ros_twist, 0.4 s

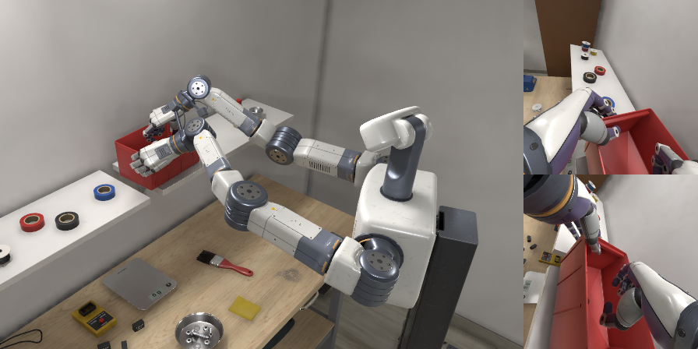R 788 -191 507, 21 -5 -98, 74 66 12, 19, tips 17 23 106, 17 71 108, 6 43 75, -10 40 66, -22 39 60. L 800 -70 513, 73 -34 -59, -39 -92 6, 13, tips 15 -30 125, 21 -56 126, 4 -60 125, -12 -61 122, -28 -64 110. Base. Camera 94 1124 1327, 22 -82 -54, -96 -29 5

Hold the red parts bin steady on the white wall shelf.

right_twist: {linear: {x: 0.006, y: -0.001, z: -0.022}, angular: {x: 0.00, y: 0.08, z: 0.00}}
right_gripper: {position: 0.020}
right_thumb: {thumb_x: 0.000, thumb_y: 0.000, thumb_z: 0.000}
right_index: {index_x: 0.000, index_y: 0.000, index_z: 0.000}
right_middle: {middle_x: 0.000, middle_y: 0.000, middle_z: 0.000}
right_ring: {ring_x: 0.000, ring_y: 0.000, ring_z: 0.000}
right_little: {little_x: 0.000, little_y: 0.000, little_z: 0.000}
left_twist: {linear: {x: 0.000, y: 0.000, z: 0.000}, angular: {x: 0.00, y: 0.00, z: 0.00}}
left_gripper: {position: 0.000}
left_thumb: {thumb_x: 0.002, thumb_y: -0.015, thumb_z: 0.000}
left_index: {index_x: 0.000, index_y: 0.001, index_z: -0.002}
left_middle: {middle_x: 0.000, middle_y: 0.016, middle_z: 0.000}
left_ring: {ring_x: 0.000, ring_y: 0.018, ring_z: 0.000}
left_little: {little_x: 0.002, little_y: 0.018, little_z: 0.000}
cmd_vel: {linear: {x: 0.000, y: 0.000}, angular: {z: 0.000}}
